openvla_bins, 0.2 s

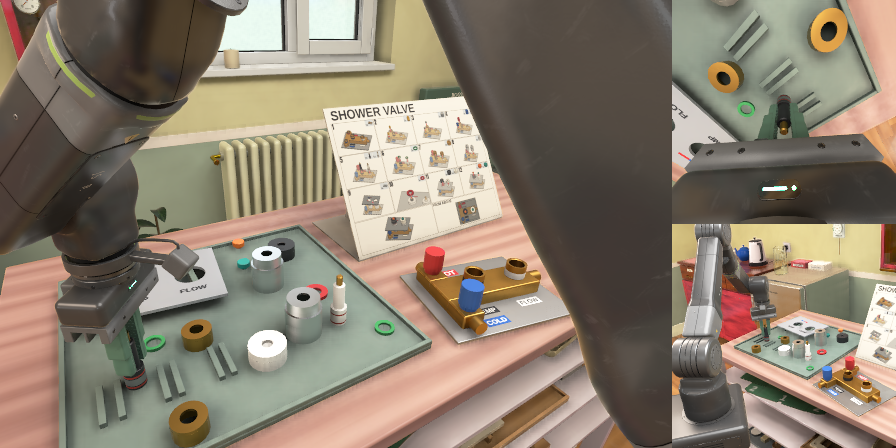R -245 159 484, -3 89 45, -5 45 -89, 16. Base. Camera 418, 3 -89 -45

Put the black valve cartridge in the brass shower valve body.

131 117 123 128 128 128 0 128 128 128
